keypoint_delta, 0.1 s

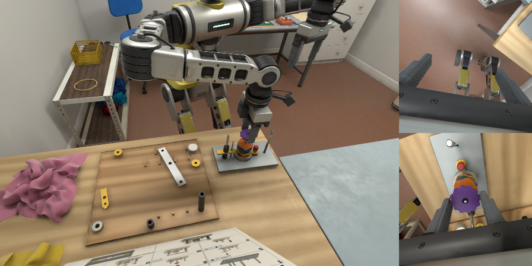R 163 444 449, 0 100 0, 16 0 -99, 48. L 371 316 692, 0 100 0, -84 0 -55, 110. Base. Camera 571, 2 71 71, 100 -2 0

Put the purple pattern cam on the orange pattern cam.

R500502500502500490499500510
